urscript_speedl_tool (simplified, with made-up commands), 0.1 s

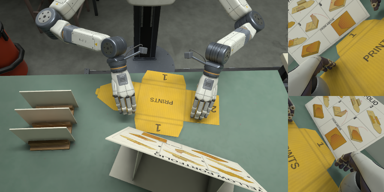R -33 789 436, 4 99 -13, 29 -13 -95, 75, tips 15 3 124, 21 92 125, 4 93 125, -12 93 122, -27 93 108. L 241 817 446, -3 100 -8, 29 9 95, 96, tips 17 15 120, 21 -106 124, 4 -106 125, -13 -107 121, -28 -104 102. Camera 832, 3 86 51, 100 -3 0

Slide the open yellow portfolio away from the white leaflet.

right: speedl(in_tool([0.082, 0.111, 0.018, -0.09, -0.09, 0.40]), a=5)
right: rq_move(59)
right: set_thumb([0.002, -0.056, -0.005])
right: set_index([0.000, 0.011, -0.006])
right: set_middle([0.000, 0.000, 0.000])
right: set_ring([0.000, 0.000, 0.000])
right: set_little([0.000, 0.000, 0.000])
left: speedl(in_tool([0.001, 0.000, 0.000, 0.00, 0.00, 0.00]), a=5)
left: rq_move(13)
left: set_thumb([-0.010, 0.001, 0.001])
left: set_index([0.000, 0.000, 0.000])
left: set_middle([0.000, 0.000, 0.000])
left: set_ring([0.000, 0.000, 0.000])
left: set_little([0.000, 0.000, 0.000])
